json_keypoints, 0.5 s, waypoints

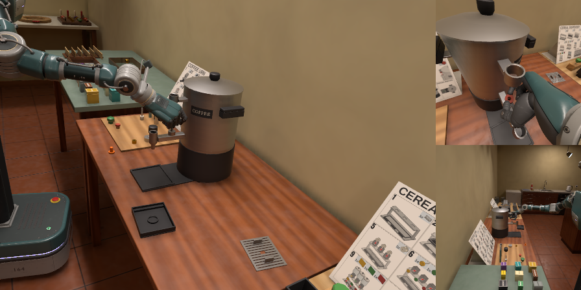R 626 -467 205, 24 44 -86, 88 -47 0, 8, tips 18 31 106, 19 62 108, 7 45 63, -10 43 56, -22 42 51. Base. Camera 448 -1479 656, 29 85 -45, 96 -27 12
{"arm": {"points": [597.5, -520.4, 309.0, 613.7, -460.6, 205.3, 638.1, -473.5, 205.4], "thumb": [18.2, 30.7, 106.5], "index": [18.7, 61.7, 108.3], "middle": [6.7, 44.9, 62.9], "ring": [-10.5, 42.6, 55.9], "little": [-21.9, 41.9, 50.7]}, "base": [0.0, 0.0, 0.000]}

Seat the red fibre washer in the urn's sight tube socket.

{"arm": {"points": [598.2, -519.3, 299.9, 617.7, -461.2, 196.2, 635.4, -470.6, 196.3], "thumb": [17.9, 34.6, 104.0], "index": [19.1, 54.4, 104.8], "middle": [6.7, 45.0, 62.9], "ring": [-10.7, 42.8, 55.6], "little": [-21.2, 41.0, 51.2]}, "base": [0.0, 0.1, 0.000]}
